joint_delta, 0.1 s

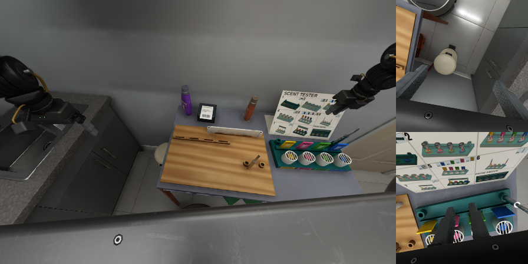R joints 103 62 -115 50 -76 14 -93, 518 -688 245, 12 -2 -99, -13 -99 0, 23. L joints 135 56 -130 125 -76 19 150, 414 394 338, 0 0 -100, 4 100 0, 110. Torso joints 887. Base. Camera 121 -6 712, 57 -4 -82, -8 -100 0

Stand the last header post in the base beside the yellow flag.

R537513475669505473647500 L501501500500499501499500 T499
